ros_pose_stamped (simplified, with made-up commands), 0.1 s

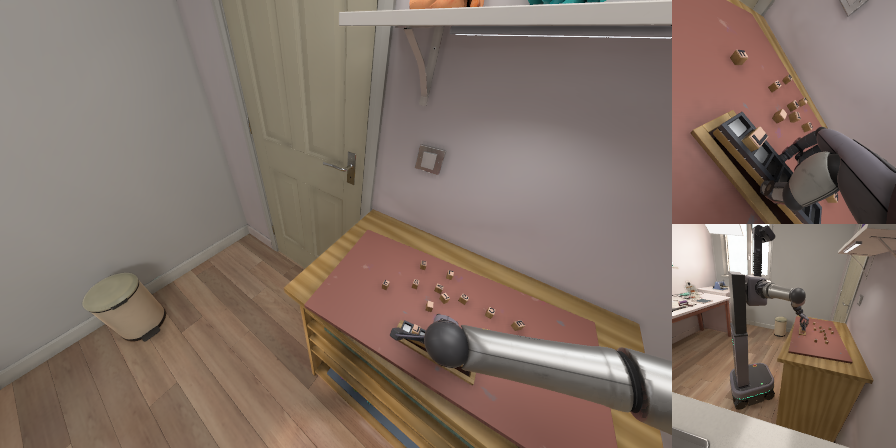R 387 -241 906, -5 -7 -100, 84 -54 0, 15, tips 13 20 104, 14 58 105, 6 37 53, -9 36 47. Base. Head 0 40. Camera 136 -2 1488, 76 0 -64, 0 -100 0
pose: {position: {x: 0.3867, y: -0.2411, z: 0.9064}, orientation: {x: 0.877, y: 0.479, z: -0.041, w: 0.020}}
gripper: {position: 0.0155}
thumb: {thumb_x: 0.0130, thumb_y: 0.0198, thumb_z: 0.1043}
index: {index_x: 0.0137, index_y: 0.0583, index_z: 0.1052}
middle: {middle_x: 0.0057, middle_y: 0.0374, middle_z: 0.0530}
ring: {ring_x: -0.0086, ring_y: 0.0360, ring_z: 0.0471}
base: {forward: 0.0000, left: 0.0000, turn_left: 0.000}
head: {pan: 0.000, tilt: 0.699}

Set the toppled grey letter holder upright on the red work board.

pose: {position: {x: 0.3872, y: -0.2415, z: 0.9048}, orientation: {x: 0.877, y: 0.479, z: -0.043, w: 0.020}}
gripper: {position: 0.0002}
thumb: {thumb_x: 0.0150, thumb_y: 0.0388, thumb_z: 0.0983}
index: {index_x: 0.0152, index_y: 0.0393, index_z: 0.0993}
middle: {middle_x: 0.0058, middle_y: 0.0370, middle_z: 0.0532}
ring: {ring_x: -0.0086, ring_y: 0.0353, ring_z: 0.0473}
head: {pan: 0.001, tilt: 0.700}
